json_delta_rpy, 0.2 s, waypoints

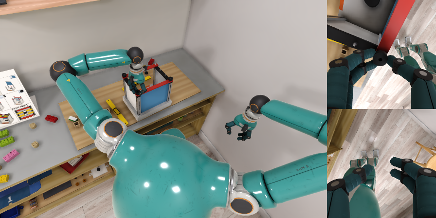R 297 -242 264, 3 1 -100, -6 -100 -1, 31, tips 0 -25 145, 12 23 147, -12 23 147. L 371 290 261, 0 -1 -100, -29 -96 1, 16, tips 0 16 145, 12 -18 146, -12 -15 145. Base. Camera -240 -3 1001, 59 13 -79, 32 -94 8

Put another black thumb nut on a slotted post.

{"right": {"position": {"x": 0.3, "y": 0.2, "z": 0.2}, "thumb": {"thumb_x": 0.0, "thumb_y": 0.7, "thumb_z": 0.0}, "index": {"index_x": 0.0, "index_y": -0.5, "index_z": -0.4}, "middle": {"middle_x": 0.0, "middle_y": -0.5, "middle_z": -0.7}}, "left": {"position": {"x": 0.7, "y": 0.8, "z": -1.0}, "rotation": {"roll": 0.4, "pitch": -0.2, "yaw": -30.5}, "grip": 0.01, "thumb": {"thumb_x": 0.0, "thumb_y": -18.1, "thumb_z": -8.0}, "index": {"index_x": 0.0, "index_y": 16.0, "index_z": -6.0}, "middle": {"middle_x": 0.0, "middle_y": 11.0, "middle_z": -4.0}}}
